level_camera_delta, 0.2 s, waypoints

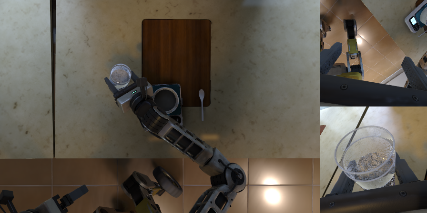R -123 959 72, -57 52 63, 81 28 51, 61. L -231 773 -266, 34 94 7, 75 -32 57, 110. Camera 1075, 1 100 -3, 100 -1 0

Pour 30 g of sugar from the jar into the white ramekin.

R526496467486503511491 L519499504502502494500
